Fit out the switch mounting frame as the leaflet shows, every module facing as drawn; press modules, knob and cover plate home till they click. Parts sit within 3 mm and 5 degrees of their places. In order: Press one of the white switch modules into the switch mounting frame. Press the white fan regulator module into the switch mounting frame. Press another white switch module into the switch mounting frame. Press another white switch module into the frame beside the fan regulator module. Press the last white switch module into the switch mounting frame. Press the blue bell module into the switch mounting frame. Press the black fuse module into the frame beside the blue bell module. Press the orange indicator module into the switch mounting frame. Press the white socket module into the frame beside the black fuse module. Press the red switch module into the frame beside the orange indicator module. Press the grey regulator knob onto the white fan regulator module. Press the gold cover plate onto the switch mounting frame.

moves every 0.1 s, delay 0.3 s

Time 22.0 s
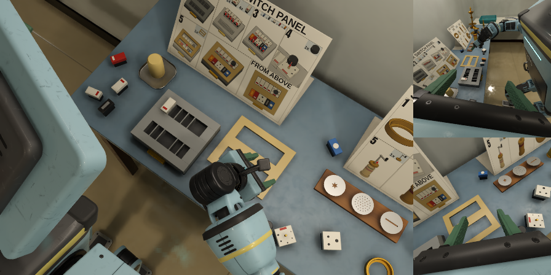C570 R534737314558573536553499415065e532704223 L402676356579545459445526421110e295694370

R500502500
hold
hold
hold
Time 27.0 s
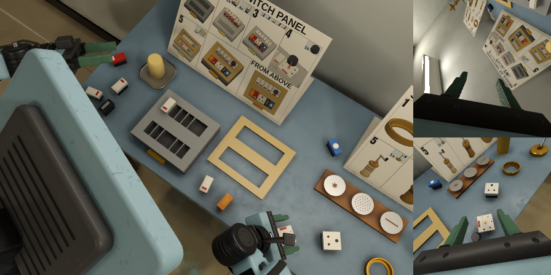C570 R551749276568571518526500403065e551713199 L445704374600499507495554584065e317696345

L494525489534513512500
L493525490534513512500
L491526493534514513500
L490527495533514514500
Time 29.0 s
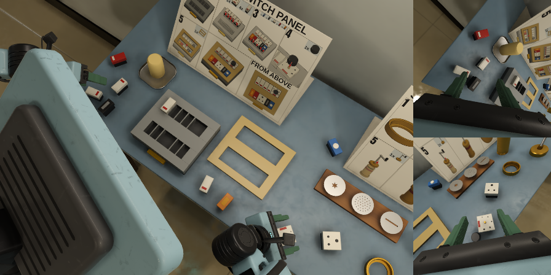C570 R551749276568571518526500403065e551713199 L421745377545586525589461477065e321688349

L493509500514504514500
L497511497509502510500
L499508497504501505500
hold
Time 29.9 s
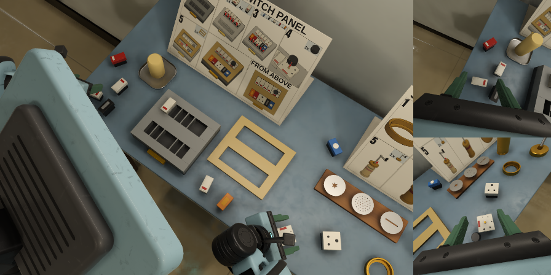C570 R551749276568571519526500403065e551713199 L416750378523584550591500458065e327692353

R501520500e503493504
R500515500e504491505
R500511499e503492505 L500501500
Re502495502
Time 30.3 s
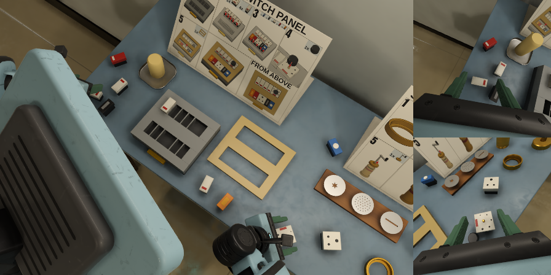C570 R552757276568571518525500403065e551715199 L416750379523584549591500458065e327692353

R500502500500500500500
hold
R499500500500500500460
R499500500500500500460
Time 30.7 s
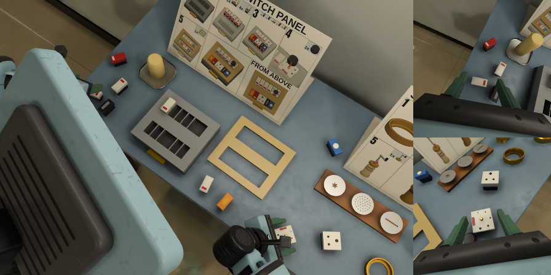C570 R552762276569571518525500403065e552711200 L416750379523584549591500458065e327692353

R500500500500500500460
R500500500500500500460
R500499500500500500490
R500493500500500500490
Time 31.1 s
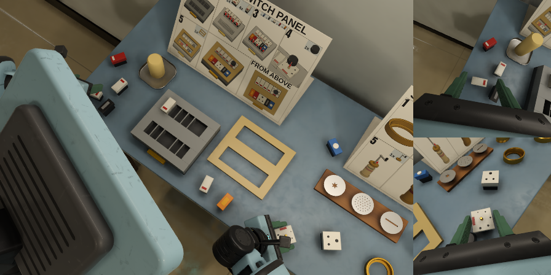C570 R552762276569571518525500403044e552712200 L416750379523584549591500458065e327692353

R500485500500500500490
R500476500
R501471500
R501480500
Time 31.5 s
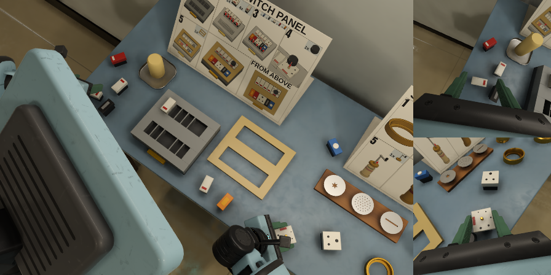C570 R552761276569571518525500403044e552711200 L416750379523584549591500458065e327692353

R500493500
hold
hold
R499495502500495500500
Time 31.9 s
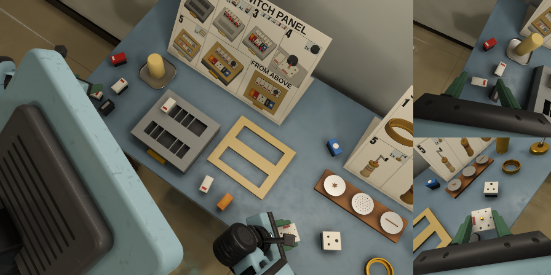C570 R552751276568571518525500403044e554708200 L416750379523584549591500458065e327692353

R498489504500490500500
R495487508500486500500
R491488511500483500500
R488490515500482500500
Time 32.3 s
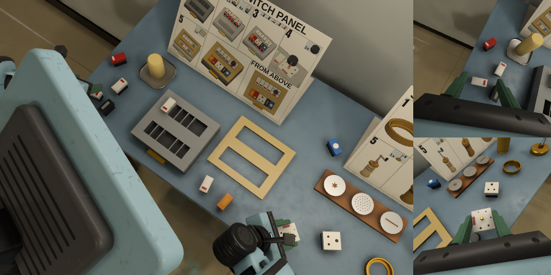C570 R551750276568571520528500404044e554707199 L416750379523584549591500458065e327692353

R487492517501482500500
R485494520501482500500e502493500
R483495521500482500500
R482495522500482500500
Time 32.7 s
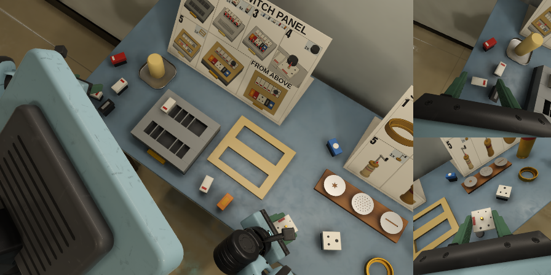C570 R548745281562571535550500413044e554703196 L416750379523584549591500458065e327692353

R481496524500482501500
R481496525500482501500
R480497525500482500500
R479498526501482500500
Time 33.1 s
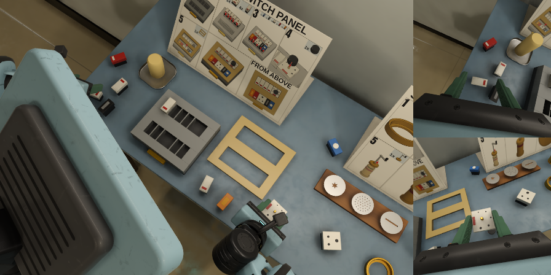C570 R540742291548570552574500433044e555702198 L416750379523584549591500458065e327692353

R479497527501482500500
R479497527500482500500e502498517
R478497527500482500500
R478498527500482500500
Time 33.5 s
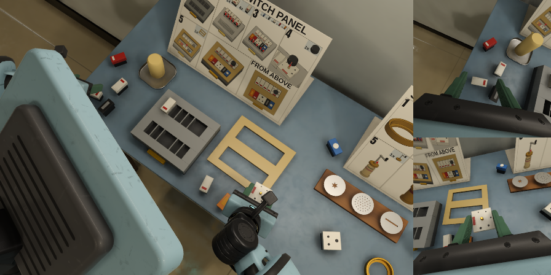C570 R532741301534571562588500452044e555703203 L416750379523584549591500458065e327692353

R478498527500482501500
R478498527500482501500
R478498526501482500500e499497522
R478498526501482500500
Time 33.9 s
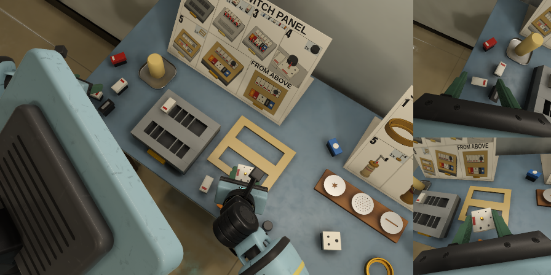C570 R523740314516571569598499478044e556703211 L416750379523584549591500458065e327692353

R479498526500482500500
R479499525500482500500
R480499524500482500500
R481499523500482500500
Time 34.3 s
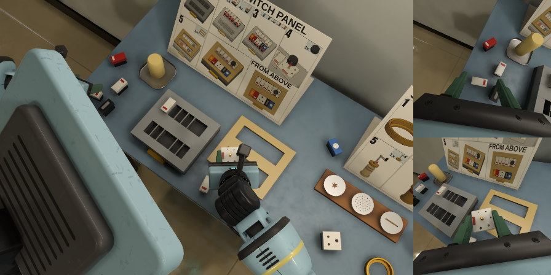C570 R512739327493571570600500510044e555702224 L416750379523584549591500458065e327692353

R482500522500483500500
R483502521500483500500e493495525
R483502520500482500500
R485503518501482500500
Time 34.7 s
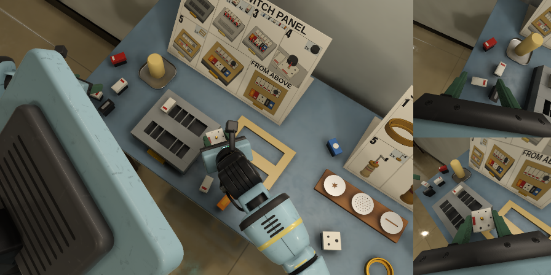C570 R504739337476571566594500533044e553701232 L416750379523584550591500458065e327692353

R486505516501482500500
R488508513500482500500
R491509510500483500500
R494509506501486500500
